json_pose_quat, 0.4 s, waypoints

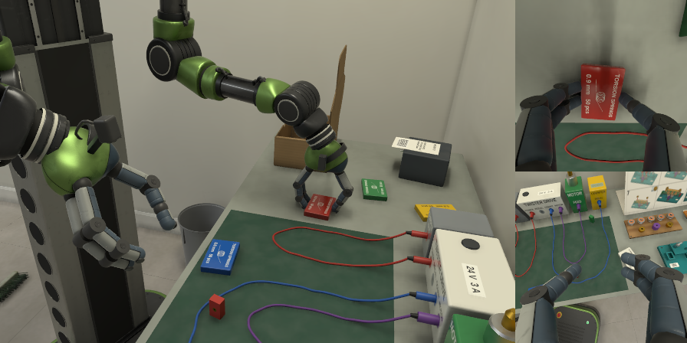R 462 -238 212, 68 18 -71, 26 -97 1, 56, tips 0 -37 145, 12 36 147, -12 36 147. L 446 250 16, 0 0 -100, 96 26 0, 50, tips 0 33 145, 12 -34 146, -12 -34 146. Base. Camera 800 -490 504, -52 72 -45, 81 59 2
{"right": {"position": [0.462, -0.238, 0.212], "rotation": [0.048, -0.916, -0.122, -0.380], "gripper": 0.056, "thumb": [0.000, -0.037, 0.145], "index": [0.012, 0.036, 0.147], "middle": [-0.012, 0.036, 0.147]}, "left": {"position": [0.446, 0.250, 0.016], "rotation": [0.000, 0.607, 0.795, -0.001], "gripper": 0.050, "thumb": [0.000, 0.033, 0.145], "index": [0.012, -0.034, 0.146], "middle": [-0.012, -0.034, 0.146]}, "base": [0.000, 0.000, 0.000]}

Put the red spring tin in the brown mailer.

{"right": {"position": [0.463, -0.238, 0.212], "gripper": 0.057, "index": [0.012, 0.037, 0.147], "middle": [-0.012, 0.037, 0.147]}, "left": {"position": [0.445, 0.251, 0.026], "rotation": [0.001, 0.607, 0.795, -0.001], "gripper": 0.034, "thumb": [0.000, 0.007, 0.137], "index": [0.012, -0.012, 0.141], "middle": [-0.012, -0.012, 0.141]}}
